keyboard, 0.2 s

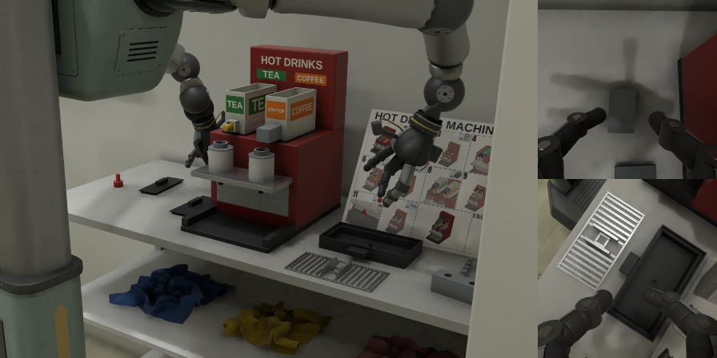R 244 424 1250, -41 91 4, -8 -8 99, 28, tips 0 -24 144, 23 102 129, 0 22 146, -23 103 129. L -118 508 1687, 26 90 35, 81 0 -59, 41, tips 0 30 145, 23 -102 129, 0 -29 147, -23 -102 129. Base. Camera 576, 0 30 95, 100 -2 0

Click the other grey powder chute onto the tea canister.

L> d1 f21 w12 q2 x1 middle 0 2 0
